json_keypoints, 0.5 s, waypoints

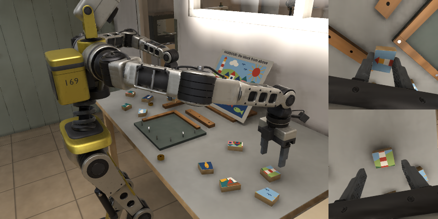R 438 -531 78, 0 0 -100, -11 -99 0, 70. L 426 94 81, 1 0 -100, -89 -46 -1, 37. Base. Camera -198 -1014 601, 42 81 -42, 88 -48 -5
{"right": {"points": [438.3, -531.0, 198.4, 442.9, -486.6, 78.3, 432.8, -576.1, 78.6]}, "left": {"points": [425.3, 93.7, 201.4, 401.1, 80.9, 81.2, 451.2, 107.1, 81.6]}, "base": [0.0, 0.0, 0.000]}

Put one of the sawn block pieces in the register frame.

{"right": {"points": [437.9, -531.1, 198.5, 442.4, -486.7, 78.3, 432.6, -576.2, 78.6]}, "left": {"points": [381.1, 18.2, 192.4, 354.2, 17.4, 72.3, 408.7, 18.3, 72.5]}, "base": [-0.1, 0.0, 0.000]}
